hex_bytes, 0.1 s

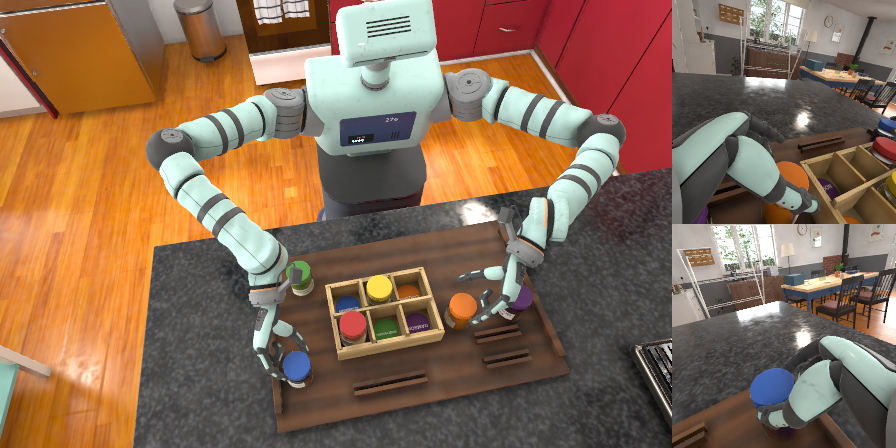R -116 765 214, 61 62 -49, -63 0 -78, 29, tips 12 10 104, 13 66 105, 5 38 53. L 208 740 319, -81 58 -8, -11 -1 99, 48, tips 13 2 105, 13 -81 106, 5 -36 62. Base. Camera 856, -4 83 56, 100 5 0

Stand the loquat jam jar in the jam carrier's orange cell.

8A27F37848177F97EDD4F80080080080080080080080080080080080080080080066B800800800800800800800800800800800800
